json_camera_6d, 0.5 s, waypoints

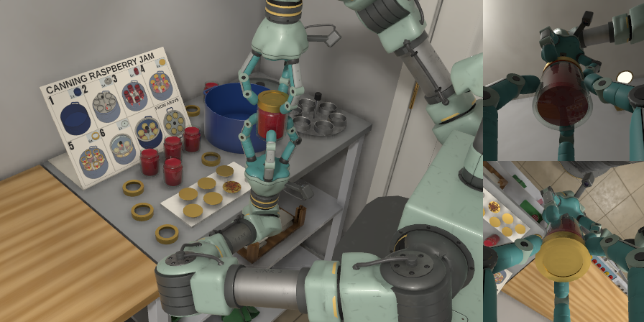R 61 -113 918, -4 81 59, -45 51 -73, 52, tips 0 -33 146, 27 19 146, -32 16 146. L 57 -64 954, 6 -81 -59, 88 -24 42, 53, tips 0 33 146, 29 -20 146, -33 -14 146. Base. Camera 926, 6 -81 -58
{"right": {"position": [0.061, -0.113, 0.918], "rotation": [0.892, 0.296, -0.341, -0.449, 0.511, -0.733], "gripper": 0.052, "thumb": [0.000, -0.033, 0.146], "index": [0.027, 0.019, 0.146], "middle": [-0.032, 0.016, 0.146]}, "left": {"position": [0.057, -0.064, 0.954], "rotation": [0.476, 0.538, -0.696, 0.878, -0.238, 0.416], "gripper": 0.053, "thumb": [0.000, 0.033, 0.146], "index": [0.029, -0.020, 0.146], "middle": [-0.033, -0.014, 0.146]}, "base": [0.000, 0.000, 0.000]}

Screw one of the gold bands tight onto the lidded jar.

{"right": {"position": [0.060, -0.113, 0.944], "rotation": [0.894, 0.300, -0.331, -0.444, 0.510, -0.737], "gripper": 0.037, "thumb": [0.000, -0.017, 0.140], "index": [0.004, 0.010, 0.138], "middle": [-0.006, 0.002, 0.135]}, "left": {"position": [0.055, -0.044, 0.964], "rotation": [0.498, 0.532, -0.685, 0.865, -0.254, 0.432], "gripper": 0.072, "thumb": [0.000, 0.044, 0.146], "index": [0.037, -0.022, 0.146], "middle": [-0.041, -0.023, 0.147]}, "base": [0.000, 0.000, 0.000]}
